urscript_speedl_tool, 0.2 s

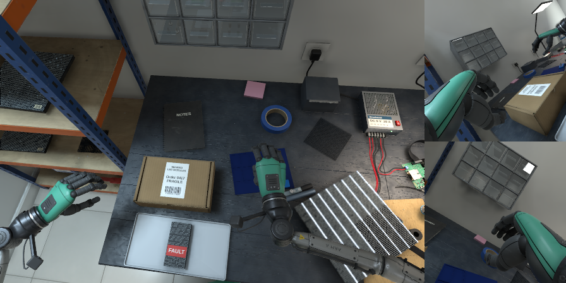R 88 695 289, -13 70 70, 2 -70 71, 40, tips 15 19 124, 21 74 125, 4 74 125, -13 74 122, -27 77 109. L -356 696 198, 57 71 42, -48 70 -53, 40, tips 15 -19 124, 21 -75 126, 4 -74 125, -13 -75 122, -28 -77 109. Base. Camera 862, -5 89 45, 100 5 0

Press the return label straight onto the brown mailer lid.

speedl(in_tool([0.000, 0.000, 0.000, 0.00, 0.00, 0.00]), a=5) # right
rq_move(148) # right
set_thumb([0.000, 0.000, 0.000]) # right
set_index([0.000, 0.000, 0.000]) # right
set_middle([0.000, 0.000, 0.000]) # right
set_ring([0.000, 0.000, 0.000]) # right
set_little([0.000, 0.000, 0.000]) # right
speedl(in_tool([-0.027, 0.017, -0.039, 0.06, -0.02, -0.06]), a=5) # left
rq_move(149) # left
set_thumb([0.000, 0.000, 0.000]) # left
set_index([0.000, 0.000, 0.000]) # left
set_middle([0.000, 0.000, 0.000]) # left
set_ring([0.000, 0.000, 0.000]) # left
set_little([0.000, 0.000, 0.000]) # left
set_base([0.000, 0.000, 0.00])
